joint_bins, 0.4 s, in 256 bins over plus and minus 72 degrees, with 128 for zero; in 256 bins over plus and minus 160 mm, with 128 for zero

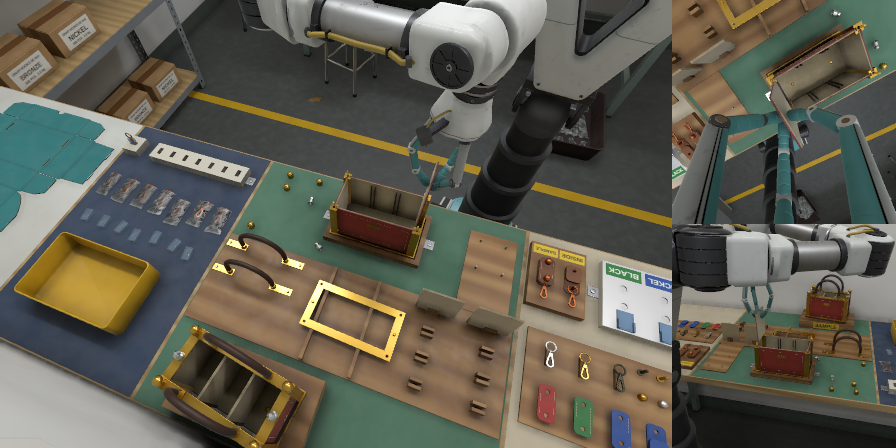R joints 85 49 -78 128 -91 101 39, 347 -142 212, 2 -5 -100, -78 -63 2, 1, tips 0 -5 199, 8 5 200, -4 2 199. Torso joints 392. Base. Camera 773 -84 740, -44 -28 -86, -49 87 -4

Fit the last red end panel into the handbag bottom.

125 132 129 132 124 123 126 4 128 128 128 128 128 128 128 128 128 128 128 128 128
